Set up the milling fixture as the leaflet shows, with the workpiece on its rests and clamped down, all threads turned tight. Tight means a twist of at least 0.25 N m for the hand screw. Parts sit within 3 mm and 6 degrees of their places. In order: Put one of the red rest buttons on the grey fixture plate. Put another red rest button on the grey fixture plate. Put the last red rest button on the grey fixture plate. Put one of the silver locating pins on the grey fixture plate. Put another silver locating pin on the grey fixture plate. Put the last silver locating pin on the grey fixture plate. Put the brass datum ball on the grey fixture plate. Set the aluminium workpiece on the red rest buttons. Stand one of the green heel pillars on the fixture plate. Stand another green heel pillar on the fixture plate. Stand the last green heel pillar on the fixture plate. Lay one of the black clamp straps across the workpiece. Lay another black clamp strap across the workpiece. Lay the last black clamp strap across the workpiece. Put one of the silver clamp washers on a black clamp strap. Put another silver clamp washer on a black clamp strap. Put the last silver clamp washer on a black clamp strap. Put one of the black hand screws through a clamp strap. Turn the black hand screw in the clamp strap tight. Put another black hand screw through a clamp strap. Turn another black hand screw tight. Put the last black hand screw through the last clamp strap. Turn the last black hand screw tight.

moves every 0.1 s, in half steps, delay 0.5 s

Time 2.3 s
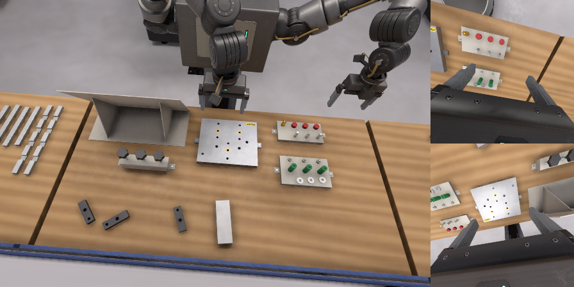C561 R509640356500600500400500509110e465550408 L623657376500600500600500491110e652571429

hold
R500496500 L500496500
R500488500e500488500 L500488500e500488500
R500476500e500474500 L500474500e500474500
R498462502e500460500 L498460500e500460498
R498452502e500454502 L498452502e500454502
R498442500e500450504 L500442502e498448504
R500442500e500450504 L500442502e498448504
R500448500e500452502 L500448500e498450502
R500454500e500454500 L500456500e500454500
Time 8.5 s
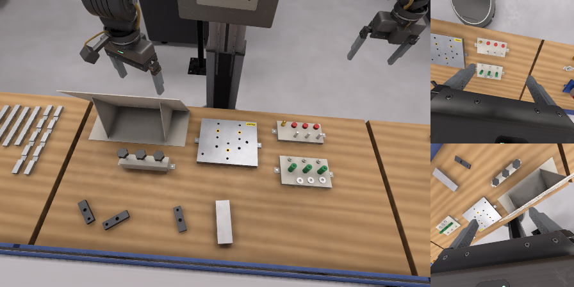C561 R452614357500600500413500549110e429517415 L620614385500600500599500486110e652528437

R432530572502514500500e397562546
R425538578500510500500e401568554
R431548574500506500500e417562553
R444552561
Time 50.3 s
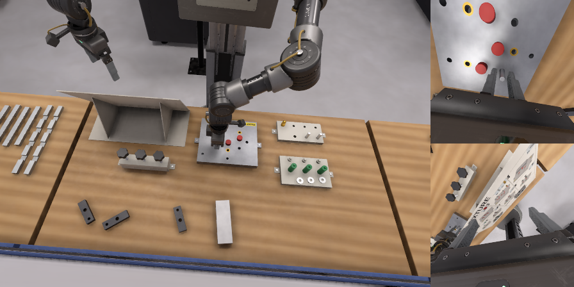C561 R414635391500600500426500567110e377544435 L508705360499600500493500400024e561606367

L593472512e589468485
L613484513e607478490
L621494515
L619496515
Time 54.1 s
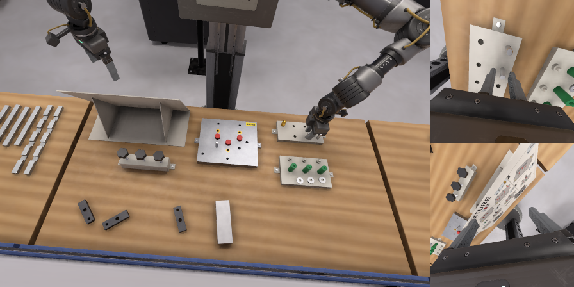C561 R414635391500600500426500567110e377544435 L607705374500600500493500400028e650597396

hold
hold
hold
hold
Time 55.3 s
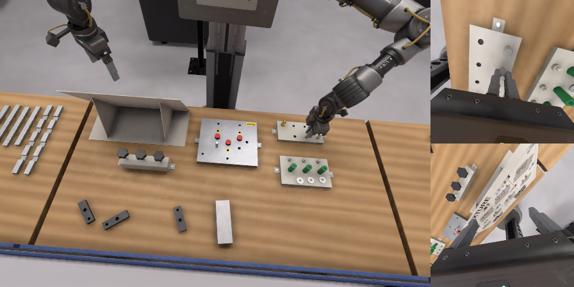C561 R414635391500600500426500567110e377544435 L607704374499600500493500400011e650597396

L383488477
L383492479
L385494479
L383496479
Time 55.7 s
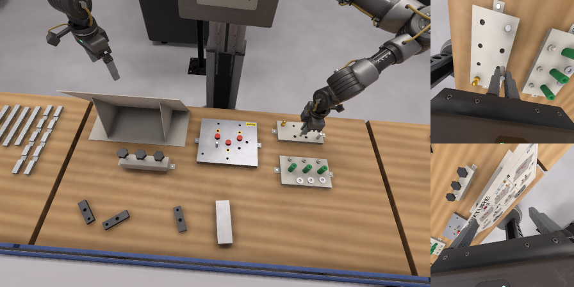C561 R414634391500600500426500567110e377544435 L596696372499600500493500400011e646594391

L383496477
L383496477e384500463
L383498479
L391500480
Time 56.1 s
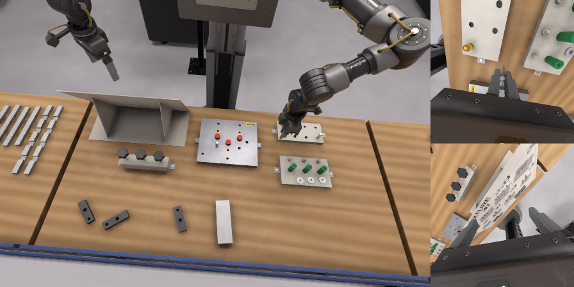C561 R414635391500600500426500567110e377544435 L573694367500600500493500400011e627593377

L407504484
L437508488
L464512494
L486510495
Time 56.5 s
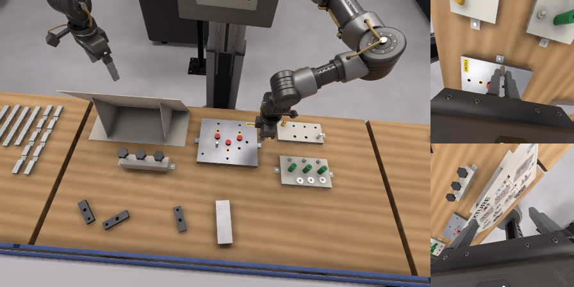C561 R414635391500600500426500567110e377544435 L550693362500600500493500400011e606595368

L494506498
hold
hold
hold
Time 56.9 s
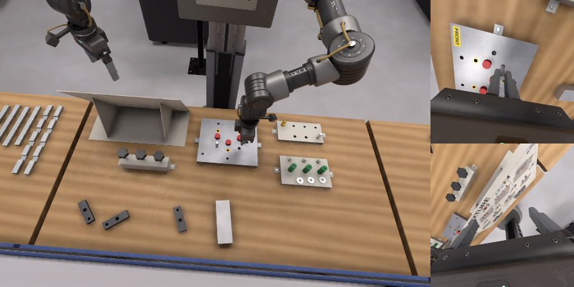C561 R413635391500600500426500567110e377544435 L533694359500600500493500400011e587596364

L500512500
L500526500
L500530502
L500524500
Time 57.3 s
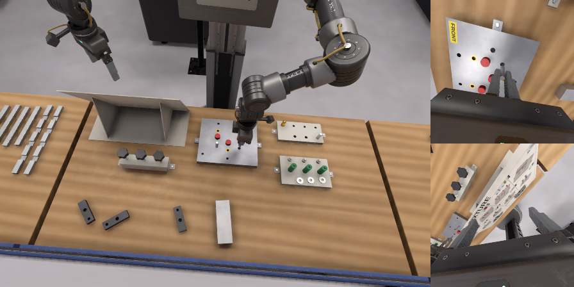C561 R414634391500600500426500567110e377544435 L532695358500600500493500400011e585598364

L500522500
L500520500
L500518500
L500516500
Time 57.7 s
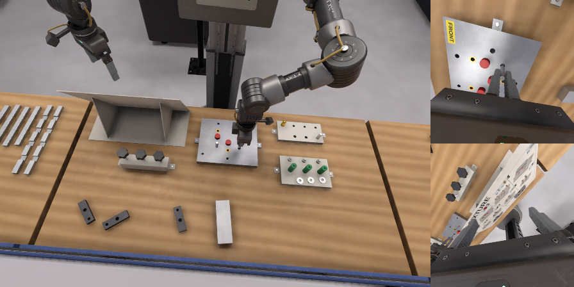C561 R414635391500600500426500567110e376544435 L532698358500600500493500400011e585599365

hold
hold
hold
L500502500500500500513
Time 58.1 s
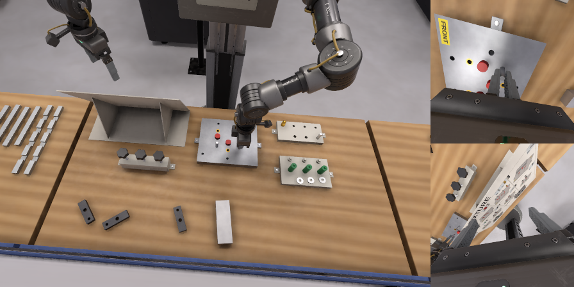C561 R414634391500600500426500567110e376544435 L532703358500600500493500400011e584603365

hold
hold
hold
L500488502
L502468502
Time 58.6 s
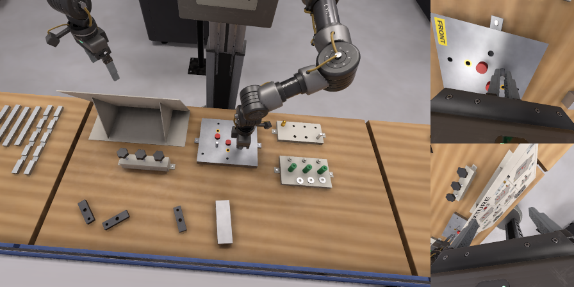C561 R414634391500600500426500567110e377544435 L532704358500600500493500400011e584604365

L512454503500500500504e518464495
L534452504e536460496
L564460510e562462500
L593472514
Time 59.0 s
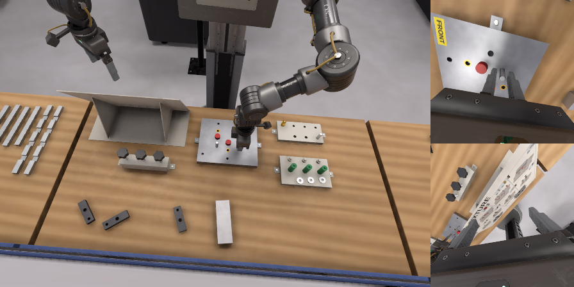C561 R414635391500600500426500567110e377544435 L532705358500600500493500400024e584604365

L613486517
L621494517
L621500521
L619500519
